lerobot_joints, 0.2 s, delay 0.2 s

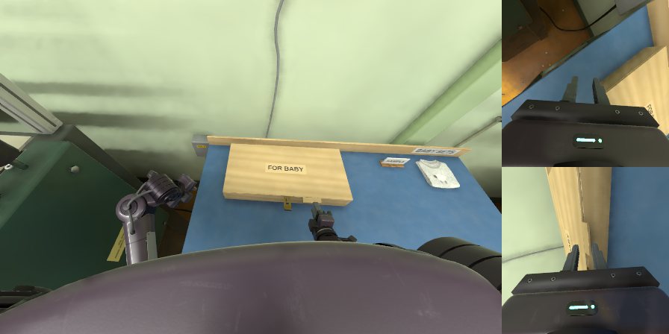R joints -55 7 1 115 11 -1 -79, 325 -296 107, 87 -15 -47, -47 8 -88, 24. L joints -13 -3 13 118 -62 -80 -85, 422 207 164, 37 -7 -93, 64 -70 31, 28. Torso joints 887. Base. Head -6 57. Camera 121 -8 784, 54 -5 -84, -10 -100 0
{"right_j1.pos": -54.5, "right_j2.pos": 7.2, "right_j3.pos": 0.7, "right_j4.pos": 115.2, "right_j5.pos": 11.1, "right_j6.pos": -0.5, "right_j7.pos": -78.8, "right_grip.pos": 22, "left_j1.pos": -12.5, "left_j2.pos": -2.6, "left_j3.pos": 12.9, "left_j4.pos": 118.5, "left_j5.pos": -62.3, "left_j6.pos": -79.9, "left_j7.pos": -85.1, "left_grip.pos": 25, "t1.pos": 886.8, "forward.pos": 0.0, "left.pos": 0.0, "turn_left.pos": 0.0, "pan.pos": -5.7, "tilt.pos": 57.3}

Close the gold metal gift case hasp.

{"right_j1.pos": -56.3, "right_j2.pos": 5.4, "right_j3.pos": -1.8, "right_j4.pos": 125.3, "right_j5.pos": 11.4, "right_j6.pos": -17.5, "right_j7.pos": -82.8, "right_grip.pos": 12, "left_j1.pos": -12.4, "left_j2.pos": -2.9, "left_j3.pos": 13.1, "left_j4.pos": 118.5, "left_j5.pos": -62.5, "left_j6.pos": -80.0, "left_j7.pos": -85.2, "left_grip.pos": 25, "t1.pos": 886.2, "forward.pos": 0.0, "left.pos": 0.1, "turn_left.pos": 0.0, "pan.pos": -5.7, "tilt.pos": 57.3}
